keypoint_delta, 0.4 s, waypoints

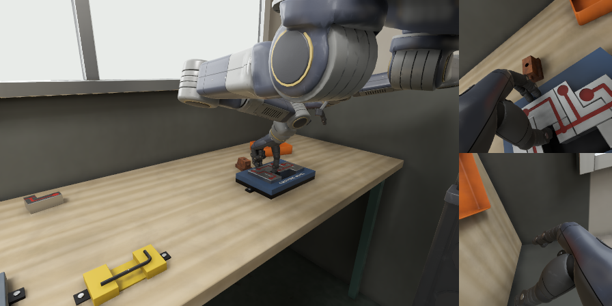R 389 210 1146, 31 76 57, -68 -24 69, 86, tips 15 -5 125, 23 94 128, 6 98 125, -10 40 66, -22 39 59. L 135 327 827, 4 100 4, 65 1 -76, 52, tips 16 -13 124, 24 -80 126, 6 -80 125, -10 -43 56, -22 -42 51. Base. Camera 377, 1 32 95, 100 -2 0

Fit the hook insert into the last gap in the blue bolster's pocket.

R500500500502502498496500504t500500500i500504498m500500500r500500500l500500499 L500485500508500491493500507t499505500i500495500m500495500r500502506l501503506 B500500500
